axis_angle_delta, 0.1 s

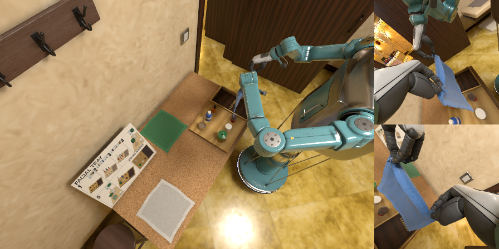R 451 -89 389, 0 0 -100, 98 21 0, 0, tips 12 41 123, 21 55 125, 4 58 126. L 451 87 404, 0 0 -100, -19 98 0, 0, tips 14 -46 122, 21 -56 126, 2 -53 124. Base. Camera 408 794 1223, 22 -41 -89, -87 -50 1

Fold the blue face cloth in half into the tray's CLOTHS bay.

right position: 0.0 0.0 0.0; gripper: 0.0; thumb: 0.8 3.3 -1.8; index: -0.2 -2.3 -1.2; middle: 0.1 -1.5 -0.8
left position: 0.0 0.1 0.0; thumb: 0.6 -3.0 -1.8; index: -0.2 2.6 -1.4; middle: 0.3 1.1 -0.6
base: 0.3 5.9 -0.5
